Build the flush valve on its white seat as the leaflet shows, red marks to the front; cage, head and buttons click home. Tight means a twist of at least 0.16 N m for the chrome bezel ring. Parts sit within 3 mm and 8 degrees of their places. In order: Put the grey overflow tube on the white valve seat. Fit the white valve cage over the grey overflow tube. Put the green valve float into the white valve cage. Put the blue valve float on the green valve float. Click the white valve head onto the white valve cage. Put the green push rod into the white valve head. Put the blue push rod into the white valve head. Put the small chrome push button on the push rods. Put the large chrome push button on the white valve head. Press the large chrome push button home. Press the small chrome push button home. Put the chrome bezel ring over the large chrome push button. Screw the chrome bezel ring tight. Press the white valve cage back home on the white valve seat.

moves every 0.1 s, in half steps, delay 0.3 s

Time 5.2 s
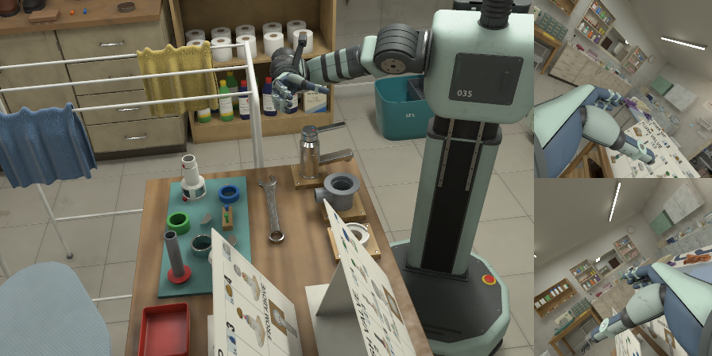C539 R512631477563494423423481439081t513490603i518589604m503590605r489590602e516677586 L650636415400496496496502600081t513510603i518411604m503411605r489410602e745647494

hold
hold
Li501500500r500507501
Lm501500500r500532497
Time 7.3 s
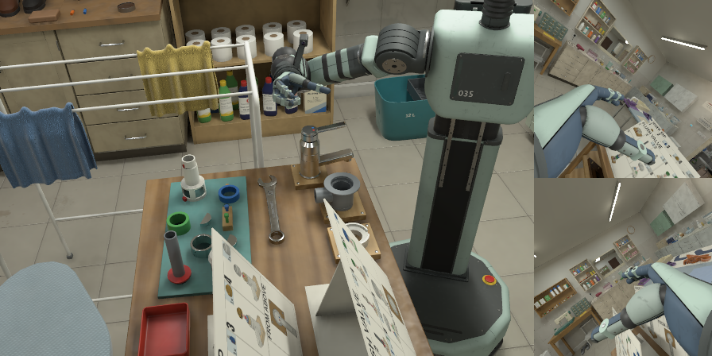C539 R513630477563494423423481439081t513489603i520589604m505590605r491533560e516677586 L651636415400496496496502600081t513511603i520411604m505411605r492466555e745647494

R473516497509506506500t500510501i500489501m500490500 L475520517500504500500t500483504i500511503m500509501r500500498
R457528494514510510500t500511500i500490500m500489500 L456534528501506497500t500499500i500501500m500502500r500501500
R438540492522516514500t500510500i500490500m500489500 L439546538501508497500r500500501
R425548491526520516500t500506500i500497500m500494500 L428556543501510497500r500500501
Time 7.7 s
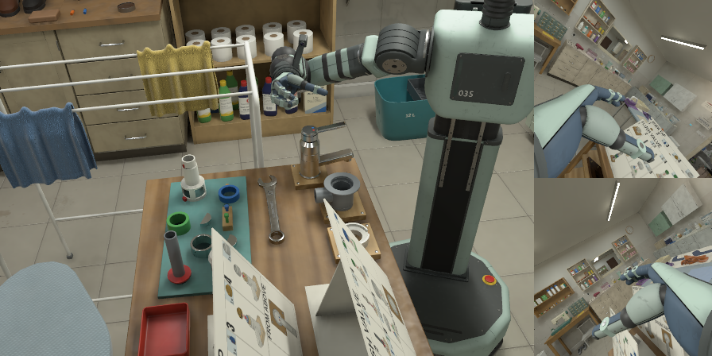C539 R511631477562496421422481440076t513494604i520581605m505585605r492534556e516677586 L649637416400496497497502600080t513507604i520415606m505413605r492466555e745647494

R419552488527522515500t500505500i500497500m500495500 L423560546501512497500
R419554485531522513500t500505500m500498500 L421562548501512497500m500499500
R419554485531522513500t501517499i500492500m500493499r500500498 L421562548501512497500
R420554487532522512500t500502500i500499500m500498500r499500500 L421562548501512497500
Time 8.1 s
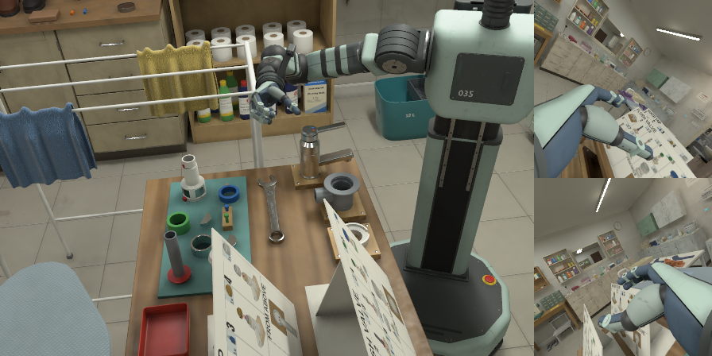C539 R497641474552515416418482446055t513505605i520572606m505573605r492534556e514672587 L636648423400498503503501600077t513506604i520418607m505415605r492466556e742641488

R420552487531522510500 L422562549501512497500
R420552487533522509500r500500501 L422562549499512498500
R419552485532522507500 L421562548499512498500
R419552485533524506500 L421562548501512497500
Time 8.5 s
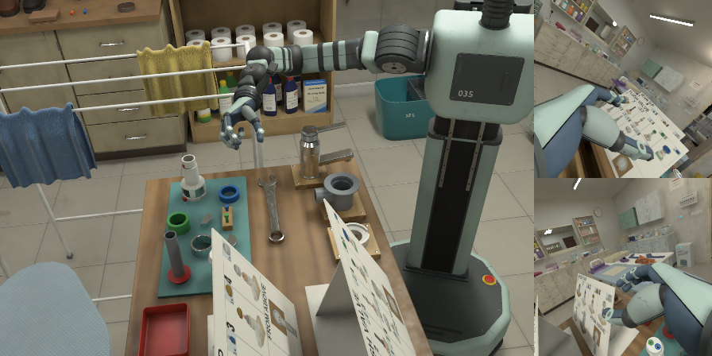C539 R479653471536538415411486456042t513514604i520568606m505569605r492533555e510664584 L619661433401501512512501599078t513507604i520418607m505414605r492466556e730633472

R421552484533524506500 L422560549499512496500
R421552484534522503500 L422560549499512496500
R421552484533522502500 L422562549501512497500
R420552483532522500500 L423562546499510498500
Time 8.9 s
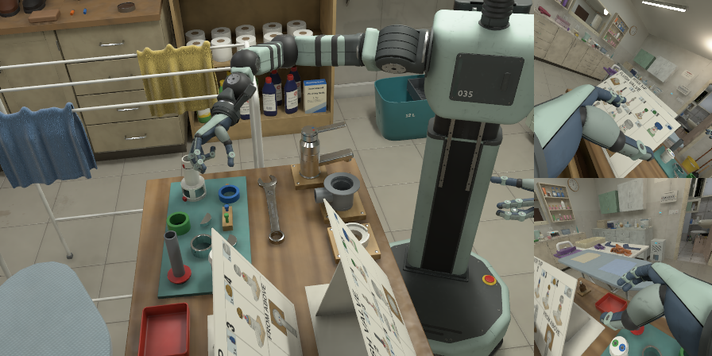C539 R462665468521558422406490468047t513509605i520569606m505570605r492534556e505653577 L602674443402503520520500598078t513507604i520418607m505414605r492466556e712639457

R424550485530520498500 L423562546499510498500
R432544486529518499500 L423562546499512496500
R449534489523516498500 L422562549499512496500
R468522493516512499500 L422562549498512497500e416558509
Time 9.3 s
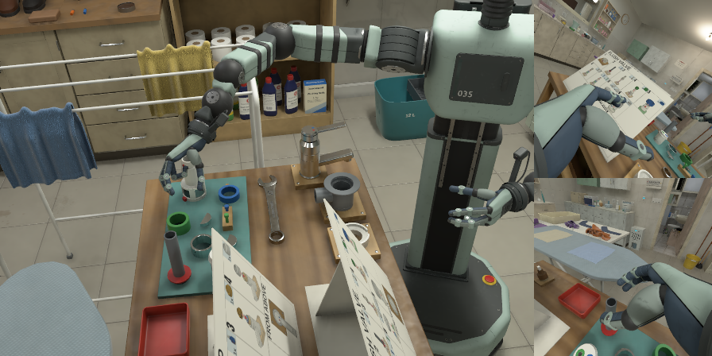C539 R444678464510575435402496480048t513509604i520569606m505570605r492534556e501639563 L585687453404505528528501596078t513507604i520418607m505414605r492466556e693650450

R484510499 L427558546499510498500e427554514
R496502501503502501500 L436550542501510497500e434542517
R502498503 L451538534501508497500e448532517
L467526523
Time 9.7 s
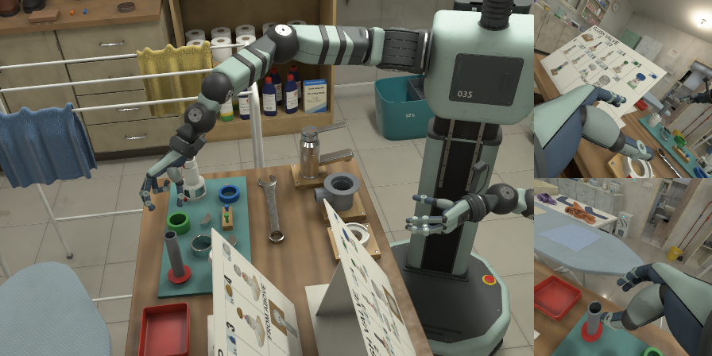C539 R434685462506584446401500490048t513509604i520569606m505570605r492534556e502632544 L568701463407507536537501593078t513507604i520418607m505414605r492466556e675662449

L484514511499502498500
hold
hold
hold
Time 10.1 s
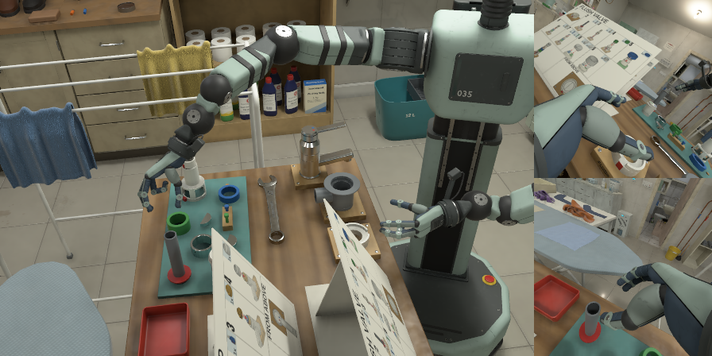C539 R433685462505584447401500490048t513509604i520569606m505570605r492534556e502632542 L559708469409508541541500591078t513507604i520418607m505414605r492466556e664670453

hold
hold
R505494504 L504498502
L507498503
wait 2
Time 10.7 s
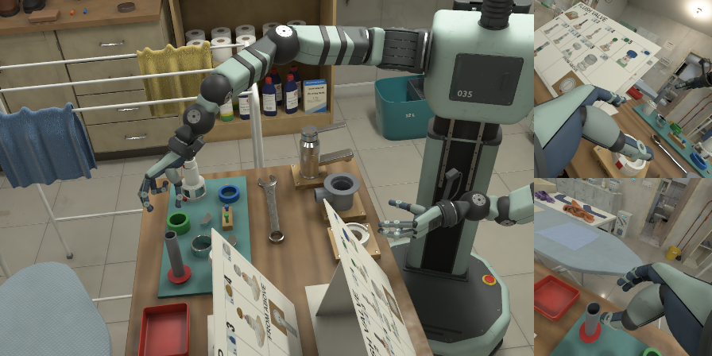C539 R433685462505584447401500490048t513509604i520569606m505570605r492534556e502632542 L558708469409509541541500591078t513507604i520418607m505414605r492466556e663670453

hold
R506506501
R506514498
R507532493
R506544488
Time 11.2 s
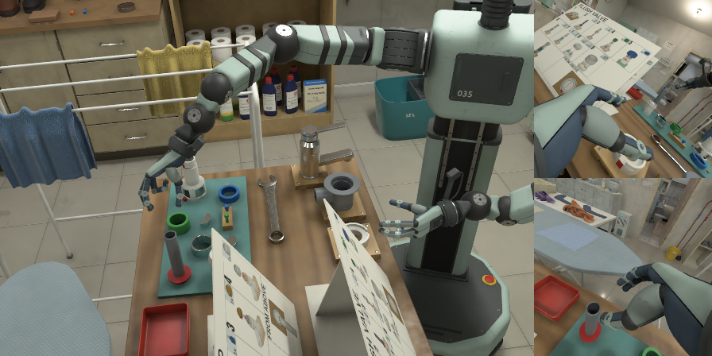C539 R433685462505584447401500490048t513509604i520569606m505570605r492534556e502632543 L559708469409509541541500591078t513507604i520418607m505414605r492466556e663670453

R509554484
R508554480t500502500i500499500m500498500
R507548478t500506500i500496500m500495500
R505538479m500495500
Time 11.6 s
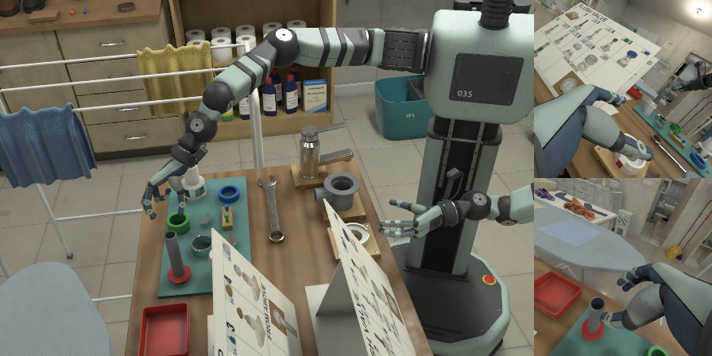C539 R434691461505584447401500490048t513509604i520569606m505570605r492534556e502634541 L559708469409509541541500591078t513507604i520418607m505414605r492466556e663670453

R506526484t500505500i500495500m500495500
R506516491t500504500i500495500m500495500
R505506497t500504500i500494500m500495500
Rt500504500i500494500m500495500
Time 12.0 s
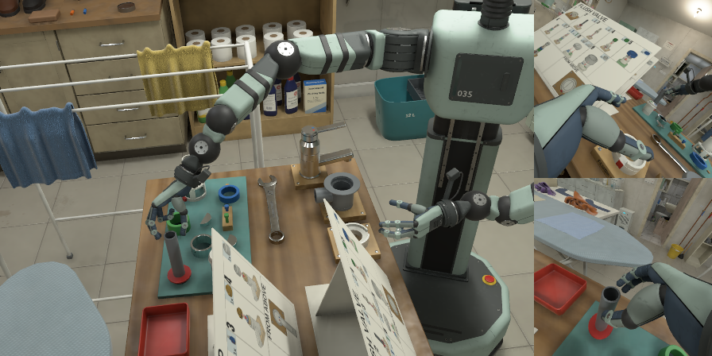C539 R435702456505584447401500490040t513514605i520566606m505566605r492534556e503639534 L559708469409509541541500591078t513507604i520418607m505414605r492466556e663670453

Rt500504500i500494500m500495500
Rt500504500i500494500m500495500
Rt500504500i500494500m500495500
Rt500501500i500498500m500499500
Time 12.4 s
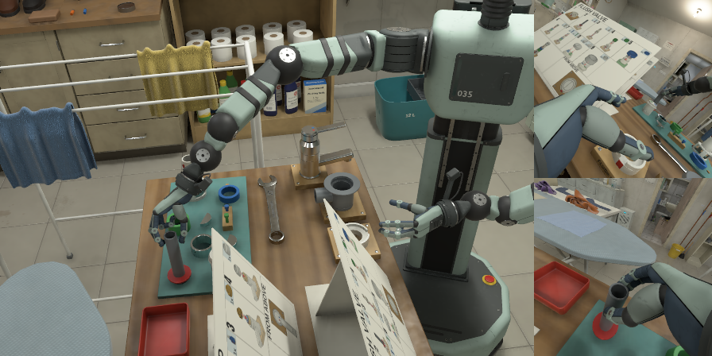C539 R435704454505584446401500490029t513518605i520560606m505560605r492534556e503640532 L559708469409509541541500591078t513507604i520418607m505414605r492466556e663670453

Rt500509498i499496499m500497499r500500499
Rt501517495i499493497m500494497r500500497
Rt502521493i499490496m500491496
hold
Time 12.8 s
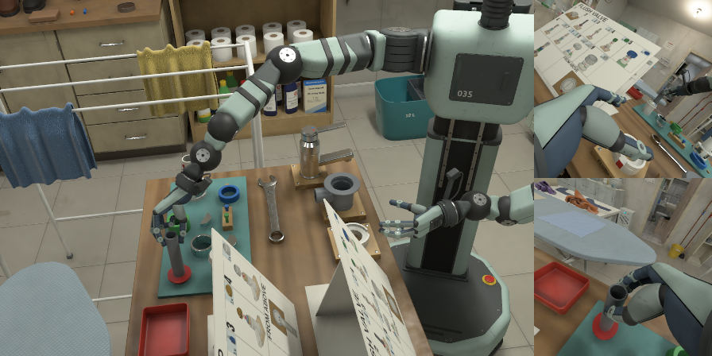C539 R435704454505584446401500490024t513519605i520555606m505556606r492534556e503640532 L559708469409509541541500591078t513507604i520418607m505414605r492466556e663670453

R504494502t502520494i498488497m500490497r500500498
R504484502t501514497i499491498m500493498r500500498
R504470502r500500498
R504446502r500500498
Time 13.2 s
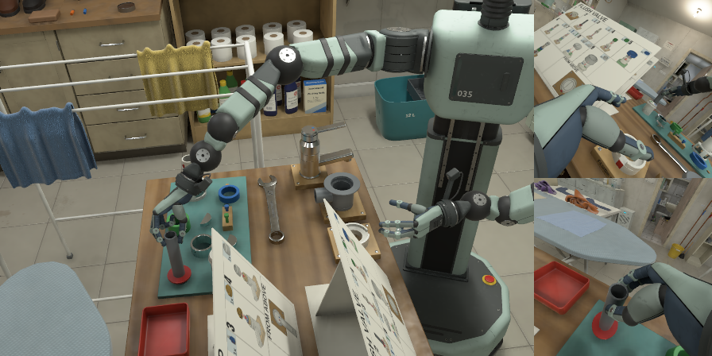C539 R435704454505584447401500490021t513522604i520555605m505555605r492534553e503640532 L559708469409509541541500591078t513507604i520418607m505414605r492466556e663670453

R507426503t502515496r500500498
R516412506500494500500
R531414510500486500500i498492498r500501498
R556438514500476500500
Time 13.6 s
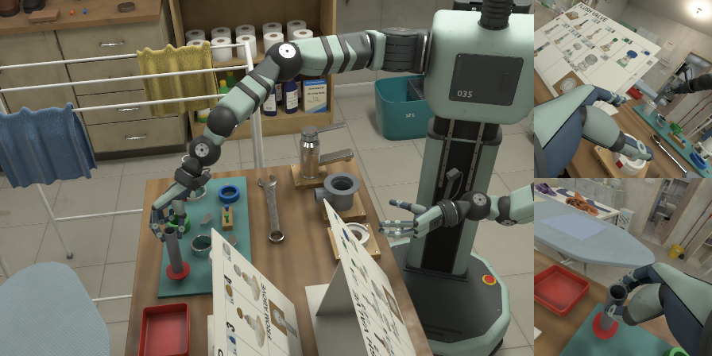C539 R435699454505584447401500490022t513521605i521555606m506555605r492534550e503638533 L559708469409509541541500591078t513507604i520418607m505414605r492466556e663670453

R579466518500468500500
R590488520500462500500r500501499
R593498521500460500500t502517495i499491497m499493497
R593504521500458500500t502519494i499490497m499492497
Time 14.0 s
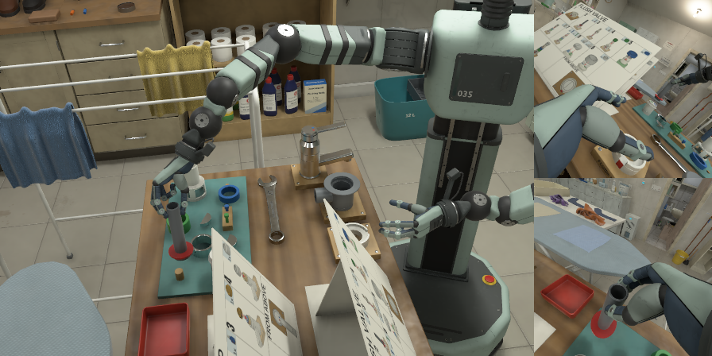C539 R441683456510584447402500481022t513521605i520555606m506555605r492534548e503630542 L559708469409509541541500591078t513507604i520418607m505414605r492466556e663670453

R591506519500460500500t503521493i498489496m499491496r500501499
R591504519499460498500
R593504521501460497500
R593504521500460500500
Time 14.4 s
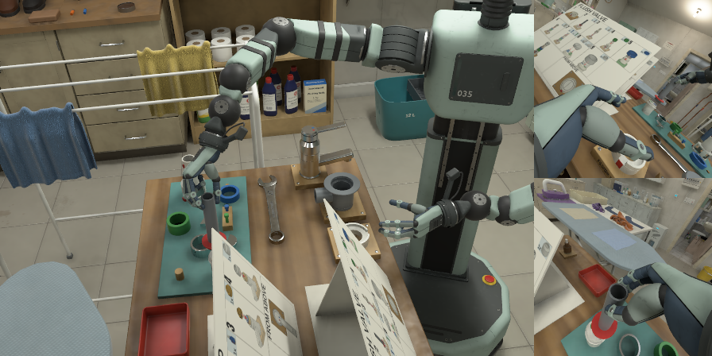C539 R458682459522584451409499458021t513521605i520555606m505555605r492535547e501633557 L559708469409509541541500591078t513507604i520418607m505414605r492466556e663670453

R593504518500460500500
R591504519500460500500
R591502519500460500500
R593504521502460499500
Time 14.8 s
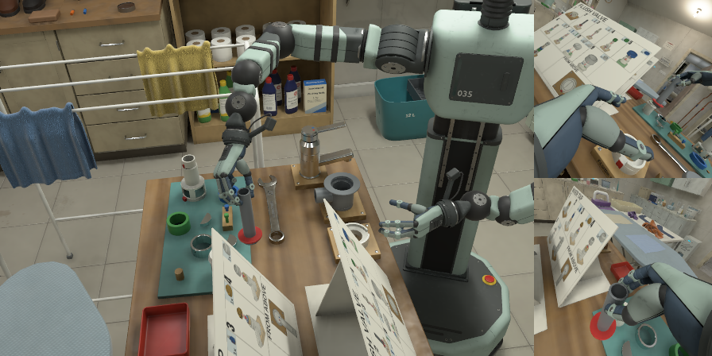C539 R479684464537584461427500432021t514522604i520555605m505555605r492536546e501640566 L559708469409509541541500591078t513507604i520418607m505414605r492466556e663670453

R593504518502460499500
R593504518499460498500t501520494
R591504519499460498500
R591504519500460500500
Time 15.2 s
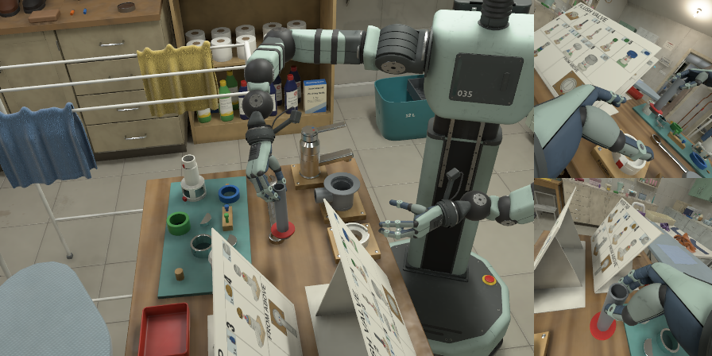C539 R495685467545585471446499416021t514522604i520555605m505555605r492536546e502645570 L559708469409509541541500591078t513507604i520418607m505414605r492466556e663670453

R591504519500460500500
R593504518500460500500
R593506518502462499500
R582508516502466499500
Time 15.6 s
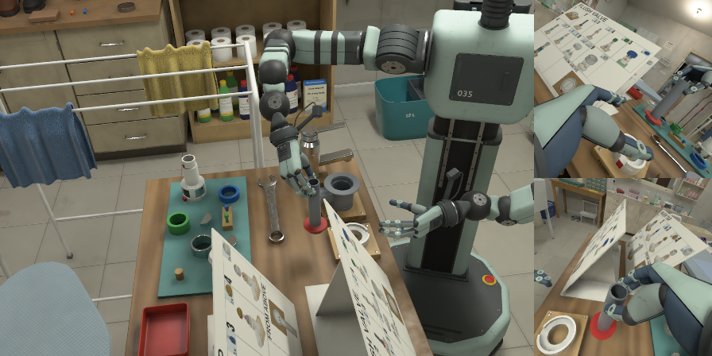C539 R517687472552584487476500403021t514521605i520555605m505555605r492536546e502646571 L559708469409509541541500591078t513507604i520418607m505414605r492466556e663670453

R565512513500472500500
R538518510499484498500
R516520506t500521494
R502514503
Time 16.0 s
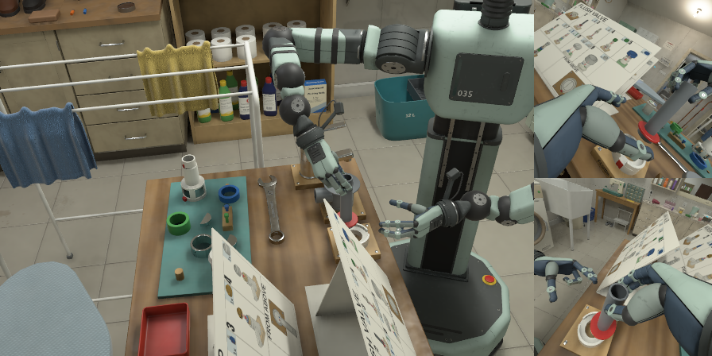C539 R535688476554584502503500400021t514521605i520555605m505555605r492536546e502643568 L559708469409509541541500591078t513507604i520418607m505414605r492466556e663670453

L501498502
hold
hold
hold
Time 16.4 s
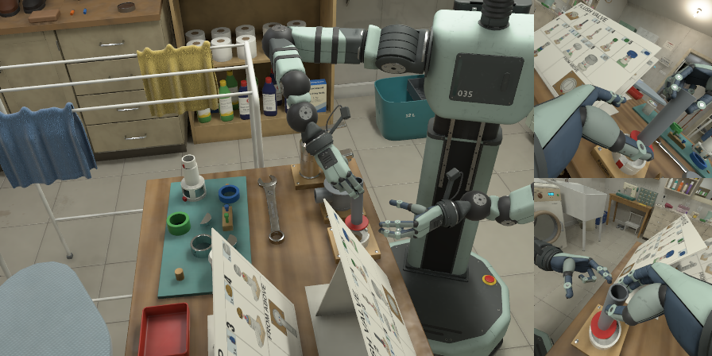C539 R540692477554584506510500401021t513521605i520555605m505555605r492536546e501643567 L559708469409509541541500591078t513507604i520418607m505414605r492466556e663670453

hold
hold
R503498501
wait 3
R497502499t503521493i499489497
R492508496
R493518497
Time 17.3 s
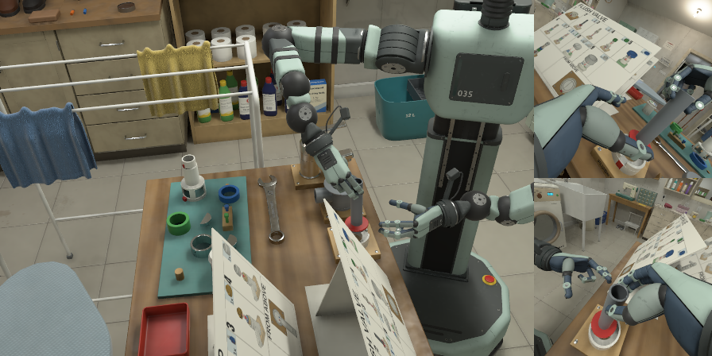C539 R540692477554584505510500400021t512521605i520555605m505555605r492536546e501642567 L559708469409509541541500591078t513507604i520418607m505414605r492466556e663670453

R497524499
R501526502
R504522502
R506518501501500504500
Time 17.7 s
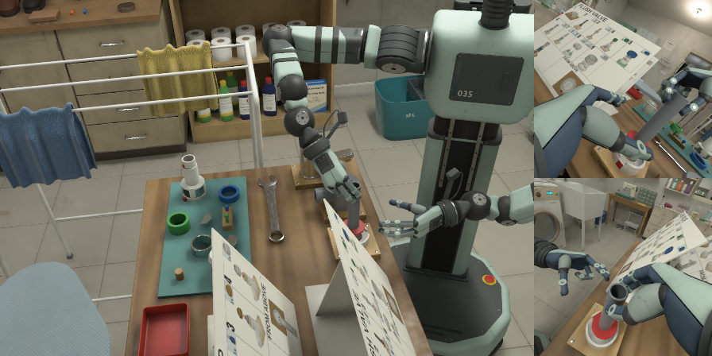C539 R538695476554584505510500400021t513522605i520555606m505555605r492536546e501642566 L559708469409509541541500591078t513507604i520418607m505414605r492466556e663670453

R507514500502500506500
R510508498502500506500
R510504498502500506500
R508502502
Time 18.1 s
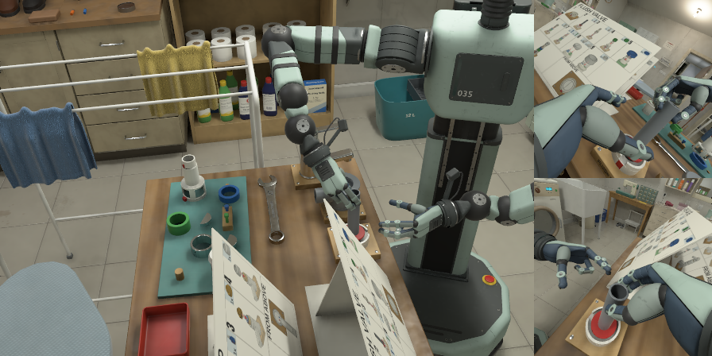C539 R538700476553585506510501401021t513522605i520555606m505555605r492536546e501642565 L559708469409509541541500591078t513507604i520418607m505414605r492466556e663670453

R504500502499500503500
hold
hold
Rt501515496i499491498m500493498
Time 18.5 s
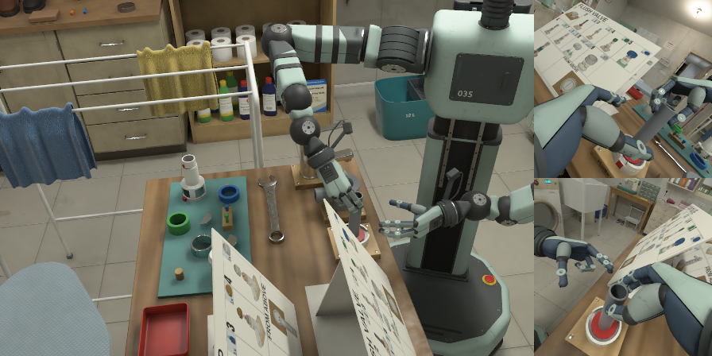C539 R540701476550586507510502401021t513522605i520555606m505555605r492536546e501640563 L559708469409509541541500591078t513507604i520418607m505414605r492466556e663670453

Rt500505499i500497499m500498499
Rt500499500i500501500m500501500
hold
Ri500501500m500501500
Rt500499500i500501500m500501500
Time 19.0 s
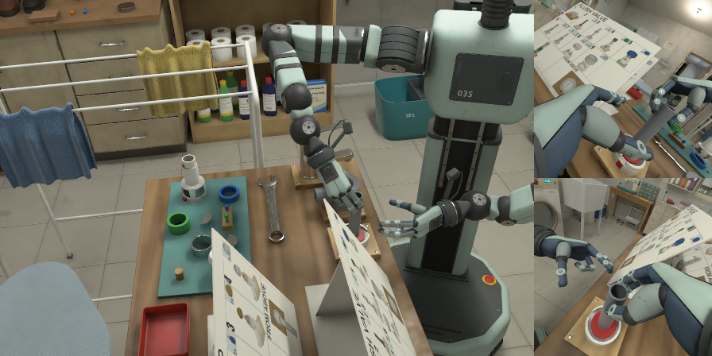C539 R539701476550587506510502401022t513521605i520556606m505556605r492536546e501640563 L559708469409509541541500591078t513507604i520418607m505414605r492466556e663670453

Rt500497500i500503500m500503500
Rt500494500i500507500m500506500r500499503
Rt500492500i500509500m500509500r500499504
Ri499507500r500499505
Rr500499505
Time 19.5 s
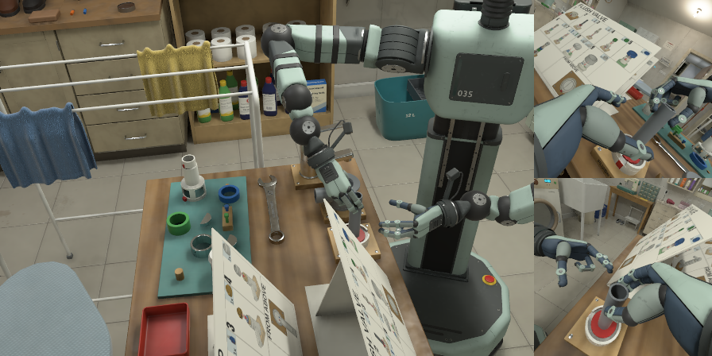C539 R539701476550587506510502401027t513519605i520558606m505558605r492536546e501640563 L559708469409509541541500591078t513507604i520418607m505414605r492466556e663670453

Rm500502500r500499504
Rr500499503
hold
Rr500500501
